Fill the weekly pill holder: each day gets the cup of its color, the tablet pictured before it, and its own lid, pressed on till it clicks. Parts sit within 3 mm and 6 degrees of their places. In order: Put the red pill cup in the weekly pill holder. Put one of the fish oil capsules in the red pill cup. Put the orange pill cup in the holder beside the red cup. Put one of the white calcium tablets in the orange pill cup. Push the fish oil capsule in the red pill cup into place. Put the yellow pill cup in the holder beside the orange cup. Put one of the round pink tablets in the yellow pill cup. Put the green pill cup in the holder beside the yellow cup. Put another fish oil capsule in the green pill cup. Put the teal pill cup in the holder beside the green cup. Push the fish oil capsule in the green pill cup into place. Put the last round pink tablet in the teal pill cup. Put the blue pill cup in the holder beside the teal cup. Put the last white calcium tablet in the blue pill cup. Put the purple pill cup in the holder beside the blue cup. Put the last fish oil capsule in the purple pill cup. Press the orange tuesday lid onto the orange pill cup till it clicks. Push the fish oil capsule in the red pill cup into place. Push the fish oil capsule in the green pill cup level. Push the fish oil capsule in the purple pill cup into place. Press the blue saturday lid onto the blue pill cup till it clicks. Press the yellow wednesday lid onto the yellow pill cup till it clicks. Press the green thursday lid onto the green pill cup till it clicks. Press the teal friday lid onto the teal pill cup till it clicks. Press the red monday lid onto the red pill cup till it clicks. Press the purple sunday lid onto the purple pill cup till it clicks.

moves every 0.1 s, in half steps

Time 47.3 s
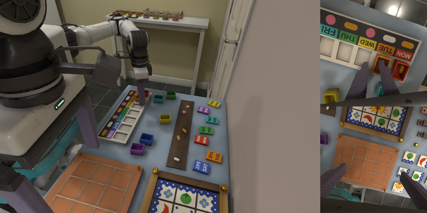C538 R469571290500600500486500401128e435530228 L485620409500600500473500596024e457559479

L508504501500444500500
L506504503498456500500
L504504503498474500500
L502504502500490500500
L500504500
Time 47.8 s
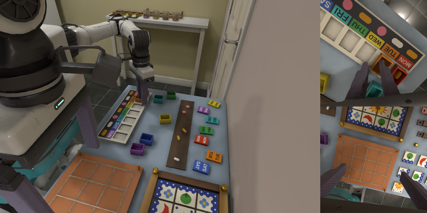C538 R469571290500600500486500401128e435530228 L486620410500600500449500586024e456559479

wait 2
L500502500
L500498500500502500500
L498492500500516500500
L494486497500534500500
L490478496500554500500
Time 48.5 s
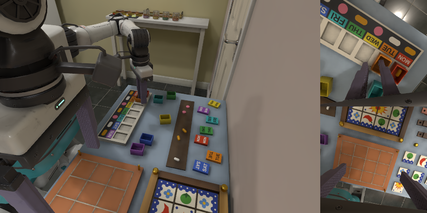C538 R469571290500600500486500401128e435530228 L486619410500600500457500590024e457559478

L490474498500564500500
L496482510500548500500
L502492525500526502500
L506498550500524502500
L507502570500532500500
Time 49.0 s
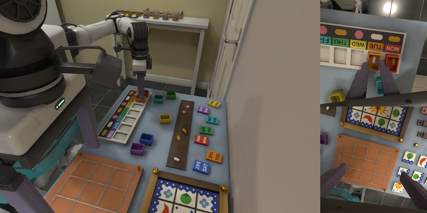C538 R469571290500600500486500401128e435530228 L485614415500600500501500600024e451558481

L509502572500532500500
L508502564500528500500
L507502546500522500500
L504502527500514498500
L502502512
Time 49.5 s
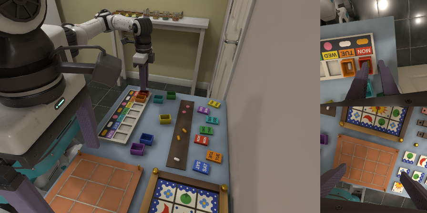C538 R469571290500600500486500401128e435530228 L487615430500600499524501597024e438557486

L501500504502502500500
L500500500
hold
hold
hold
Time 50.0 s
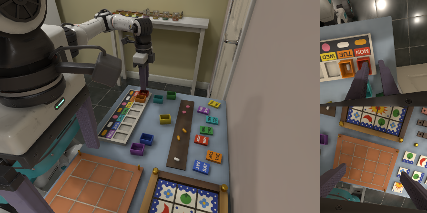C538 R469571290500600500486500401128e435530228 L487615430500600500525500597024e438557486

L500512500
L500522500500498500500
L500520502
L500516502
L500512502
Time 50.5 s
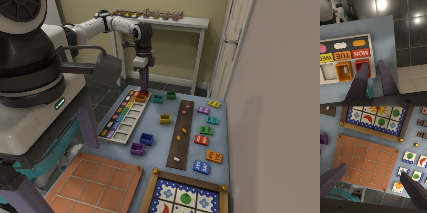C538 R469571290500600500486500401128e435530228 L487619431500600500524500597024e437558486

L500506500
L501504496
L501504492
L499504492
L499504492
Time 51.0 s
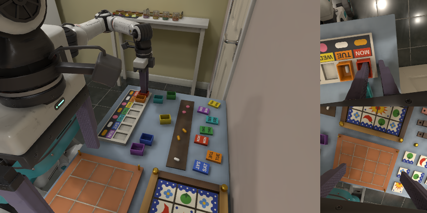C538 R469571290500600500486500401128e435530228 L487619429500600500524500597024e438558486

hold
hold
hold
L499504496
L497504495
hold
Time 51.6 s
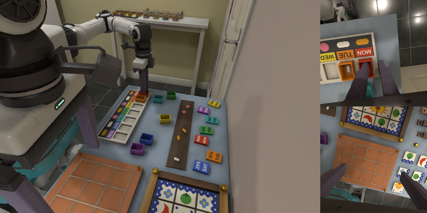C538 R469571290500600500486500401128e435530228 L487619429500600500524500597024e439558486

L498504498
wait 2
L498500498
L498496498
L502492500
L502486500
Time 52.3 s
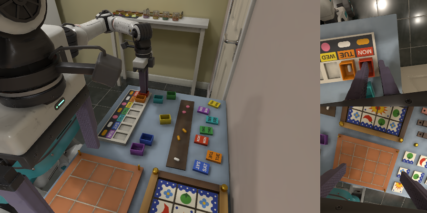C538 R469571290500600500486500401128e435530228 L487618428500600500524500597024e439558486

L504480501
L506474501500502500530
L510480489500510500500
L515488472500522500500
L529494444500542500500e571500475
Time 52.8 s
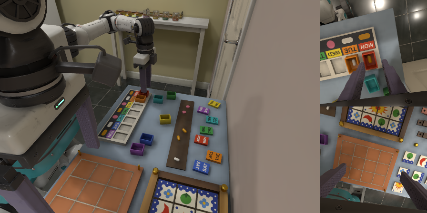C538 R469571290500600500486500401128e435530228 L490613424500600500536500593051e444558484

L541496421500560500500e598498457
L547498408500570500500
L546500404500572500500
L548502404500572500500
L547504406498572500500
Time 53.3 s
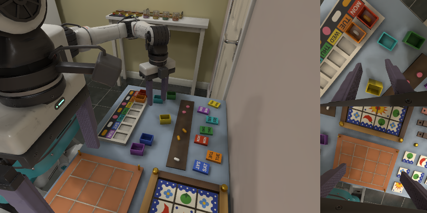C538 R469571290500600500486500401128e435529228 L503613398499600501587501550054e471559468

L542508416498566498500
L536510429498556498500
L526510450498538500500
L517508468498524500500
L508504485
